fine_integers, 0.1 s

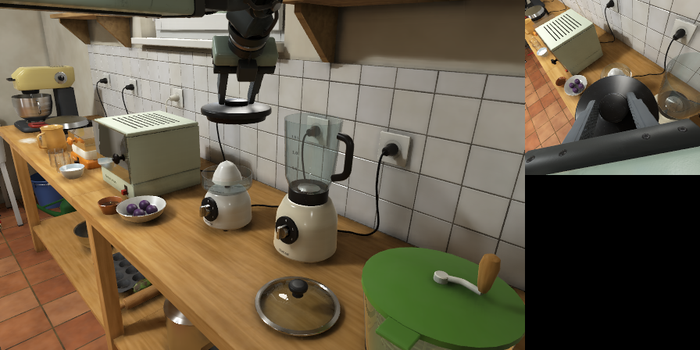R 665 -278 1280, 67 18 -72, 26 -97 0, 51. Camera -91 -348 1396, 93 2 -36, 2 -100 2
66513,-27807,127951,-27947,-3651,-11366,5075

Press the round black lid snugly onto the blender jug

68322,-30884,128035,-28707,-1652,-11654,4076
